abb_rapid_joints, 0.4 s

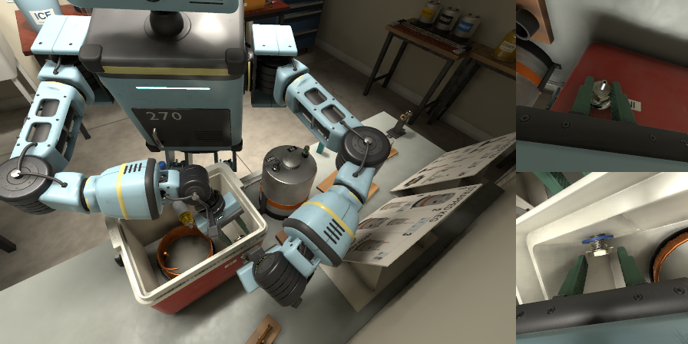R joints 98 5 -96 103 60 -62 79, 388 146 903, 17 45 -88, 45 -83 -33, 45. L joints 105 35 -101 81 116 -88 -107, 458 187 898, -49 -18 -86, 48 -87 -9, 25. Torso joints 456. Base. Camera 703 146 1542, -64 9 -76, 7 100 6
T_ROB_R: MoveAbsJ [97.7,5.3,-96.3,103.2,60.0,-61.5,79.2], vmax, fine, tool0;
T_ROB_R: g_MoveTo 44.9;
T_ROB_L: MoveAbsJ [104.8,34.9,-101.5,80.9,115.9,-88.3,-107.1], vmax, fine, tool0;
T_ROB_L: g_MoveTo 25.0;
Set_torso [455.9];
Set_base [0.0,0.0,0.0];

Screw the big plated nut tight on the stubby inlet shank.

T_ROB_R: MoveAbsJ [100.0,1.4,-97.8,101.8,59.9,-67.5,80.2], vmax, fine, tool0;
T_ROB_R: g_MoveTo 19.9;
T_ROB_L: MoveAbsJ [106.4,24.8,-106.7,70.6,116.8,-100.0,-101.6], vmax, fine, tool0;
T_ROB_L: g_MoveTo 0.4;
Set_base [-0.2,0.1,0.0];
